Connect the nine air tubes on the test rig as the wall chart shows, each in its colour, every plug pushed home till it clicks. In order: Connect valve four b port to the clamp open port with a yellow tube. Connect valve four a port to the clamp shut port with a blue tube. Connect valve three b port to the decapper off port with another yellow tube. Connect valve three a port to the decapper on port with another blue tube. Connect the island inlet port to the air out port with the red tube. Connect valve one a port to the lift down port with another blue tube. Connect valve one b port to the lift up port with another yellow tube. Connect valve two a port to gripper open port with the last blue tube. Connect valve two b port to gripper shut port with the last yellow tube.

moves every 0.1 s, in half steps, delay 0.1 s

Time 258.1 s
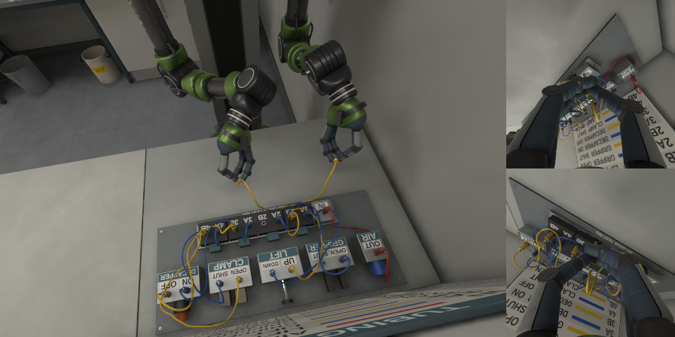C561 R480644320499584446579533551000t500496642i512500643m488514647e433634410 L545638331496583445578469446000t500503642i512502642m488487647e524636447

R562504424470520469500t500513493i500493496m500482492 L499500436470486527500t500475482i500515490m500530483
R554508430482512481500 L499500440481492516500t500480487i500510494m500526487
R540514439489506490500t500515492i500491496m500480491 L500498449491496508500t500485492i500506497m500522490
R529522450t500518489i500489494m500477489 L499498459t500489494i500503498m500518492
R516524465t500513493i500493496m500481491 L498498473t500488494i500504498
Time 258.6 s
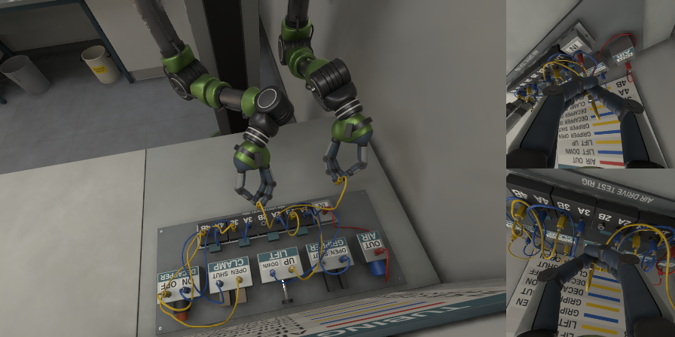C561 R491646306506572431590527535000t500496642i512500643m488514647e439631404 L545638318488572432587474457000t500504642i512502642m488487647e524636443

R507524480t500511494i500495497m500483492 L499498482
R501520490
R499516498 L499498498
hold
hold
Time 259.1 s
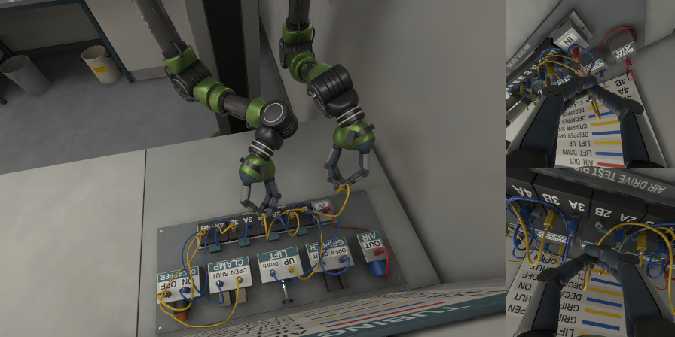C561 R493651301506572430590526535000t500496642i512500643m488514647e441630401 L545639314488571431587474458000t500504642i512500643m488487647e525636440

hold
hold
R498512501
R497524499
R497532499500498500500
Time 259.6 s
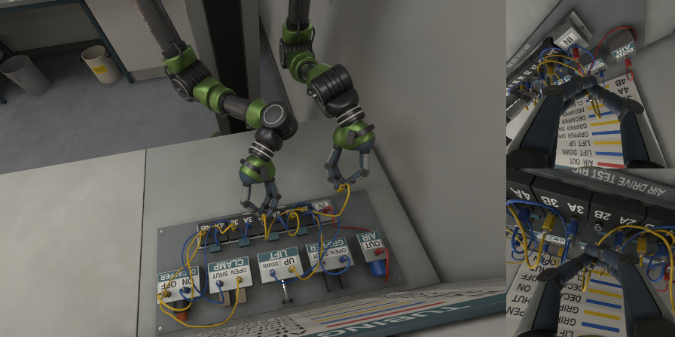C561 R493653301506572431590526535000t500496642i512500643m488514647e441630402 L545638314488571431587474458000t500504642i512500643m488487647e525636439

R497530499
R497524502
R498520504
R499516503
R499516503
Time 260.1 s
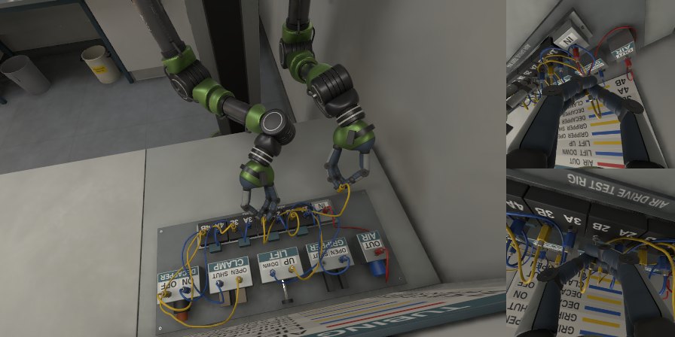C561 R493657300506572431590526536000t500496642i512500643m488514647e441630402 L545638314488571431587474458000t500504642i512500643m488487647e525636439

R498514501
R498514501
R498514501t500513493i500493496m500481491
R498514501t500517491i500490495m500478490
R498512501t500520488i500487493m500476488
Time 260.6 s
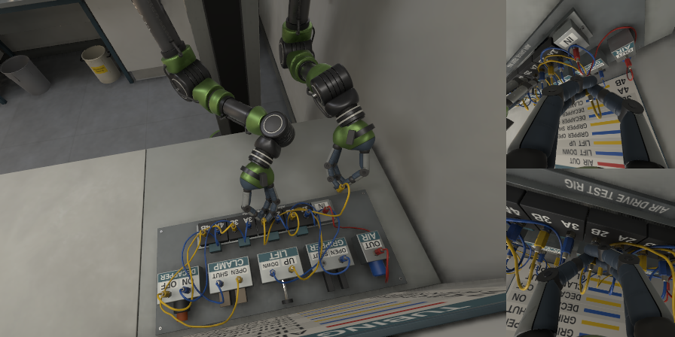C561 R493660300507571430590526535000t500496642i512499643m488513647e440630402 L545638315488571431587474458000t500504642i512500643m488487647e525636439

Rt500523485i500485491m500473486
Rt500526482i500483489m500470484
Rt500529478i500481487m500467481
hold
Rt500529479
Rt500516491i500491495m500482492
R499506503t500499500i500501500m500499500
R499504503t500498500i500502500m500501500
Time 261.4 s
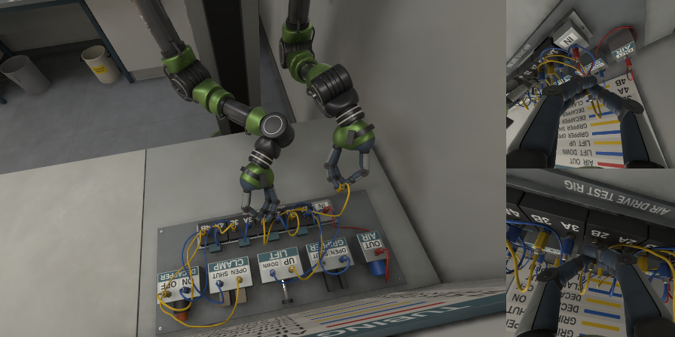C561 R493660300507571430590526535000t500496642i512497642m488513647e440630402 L545638314488571431587474458000t500504642i512500643m488487647e525636439

R498502501t500497500i500502499m500503500
R500492500505500501500t500497500i500502499m500504500
R501484497514498503500i500503500m500504500
R501476495525498503500t500496502i500508502m500502500
R499472491534496506500t500493503i500511503m500499500
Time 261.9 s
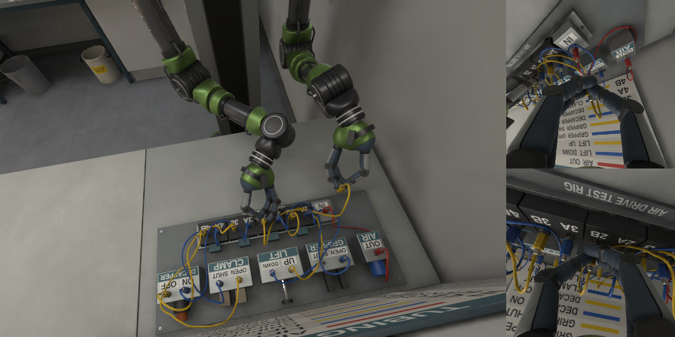C561 R493660300506575434589526537000t500493641i512501642m488517647e442629400 L545638314488571431587474458000t500504642i512500643m488487647e525636439

R498472489535496505500t500494503i500510504m500497500
R495480491528498504500t500495502m500497500
R495488496520498502500i500504502
Rt500498501
hold
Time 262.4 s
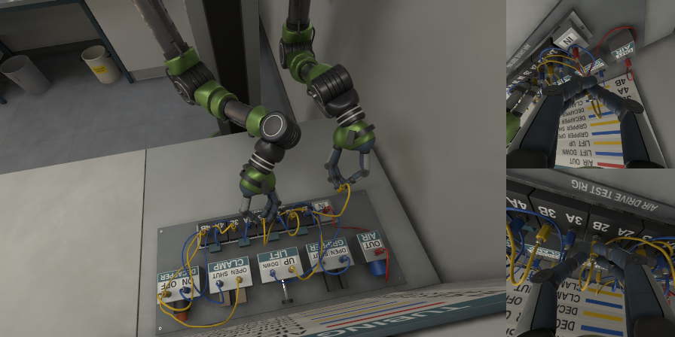C561 R493656299505586450588520543010t500486645i512512646m488515647e445626394 L545639314488572431587474458000t500504642i512500643m488487647e525636440

Ri500501500
Rt500504500i500496500m500495500
hold
Rt500504500i500496500m500494500
Rt500504500i500495500m500499499
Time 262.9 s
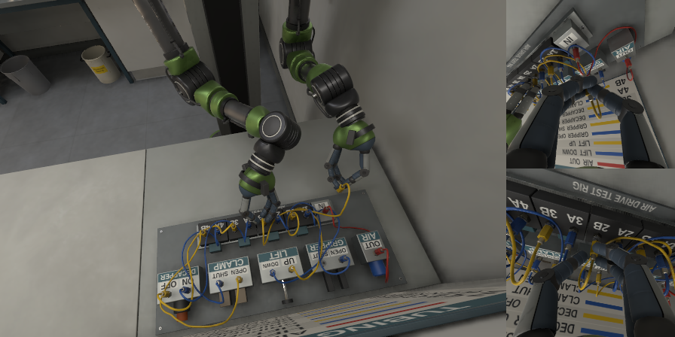C561 R493656299505587451588520544006t500488645i512510646m488512647e445626394 L545638314488571431587474458000t500504642i512500643m488487647e525636440

Rt500504500i500501500
Rt500504500i500501500
R498504501t500505498i500495498m500495498
R497510502t500516491i500484493m500484494
R498520504t500523485i500477489m500478490
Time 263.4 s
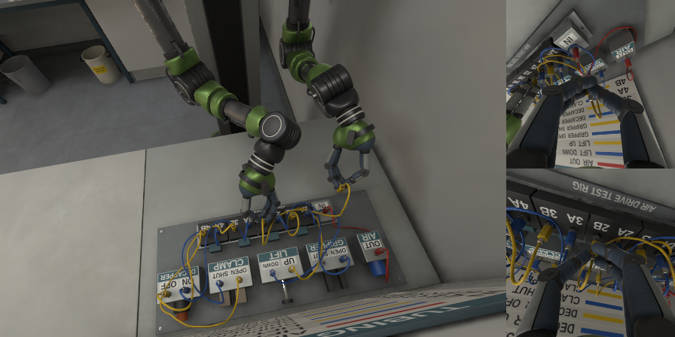C561 R493656299505587451588520544001t500492645i512510647m488512646e445626394 L545638314488571431587474458000t500504642i512500643m488487647e525636440

R495530503t500525483i500476488m500477489
R493536504t500525483i500481489m500474487
R491538505t500526481i500481488m500472485 Lt500488494m500519491
R493536504
R493536504t500525482
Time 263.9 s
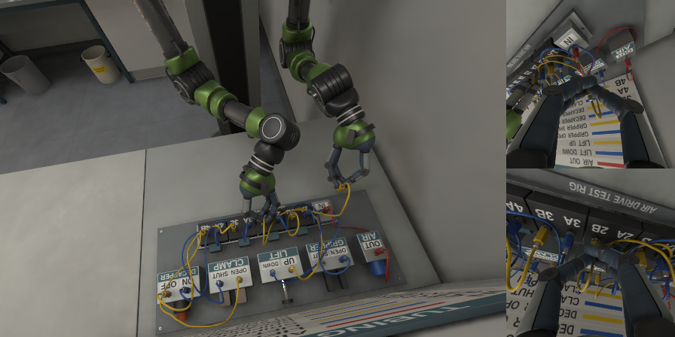C561 R493658299506586449588519543000t500497641i512500643m488510646e445627395 L545638315488571431587474458000t500504642i512500643m488487647e525636439

R493536504
R493536504506500506500
R493530504
R493520504
R492514502
